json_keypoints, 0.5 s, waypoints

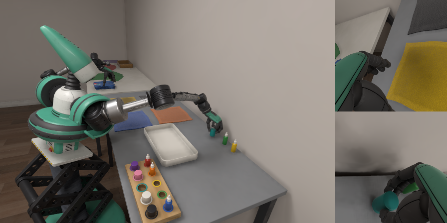R 665 -504 868, -1 -1 -100, 43 -90 0, 25, tips 15 27 124, 24 67 125, 6 67 125, -10 41 57, -21 40 52. L 499 325 1013, 1 -1 -100, -97 -26 0, 96, tips 15 12 123, 21 -106 124, 4 -106 125, -13 -107 122, -28 -104 102. Base. Camera -285 -909 1446, 70 57 -43, 65 -76 5
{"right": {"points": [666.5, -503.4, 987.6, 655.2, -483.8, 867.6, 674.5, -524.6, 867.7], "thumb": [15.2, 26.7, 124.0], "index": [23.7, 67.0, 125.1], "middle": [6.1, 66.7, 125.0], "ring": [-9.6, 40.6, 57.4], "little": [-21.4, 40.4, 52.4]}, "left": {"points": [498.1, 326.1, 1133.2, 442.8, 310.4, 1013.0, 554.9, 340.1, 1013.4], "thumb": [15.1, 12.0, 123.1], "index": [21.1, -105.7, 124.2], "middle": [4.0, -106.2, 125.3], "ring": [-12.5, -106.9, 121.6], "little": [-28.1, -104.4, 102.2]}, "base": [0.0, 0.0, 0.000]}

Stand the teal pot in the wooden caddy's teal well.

{"right": {"points": [644.9, -492.6, 1033.7, 634.6, -481.2, 913.8, 651.7, -506.4, 913.8], "thumb": [16.1, 40.6, 120.3], "index": [22.6, 59.4, 123.3], "middle": [5.9, 59.1, 122.5], "ring": [-10.1, 41.8, 56.4], "little": [-21.4, 41.3, 50.7]}, "left": {"points": [497.7, 326.1, 1133.4, 442.4, 310.4, 1013.1, 554.5, 340.2, 1013.6]}}
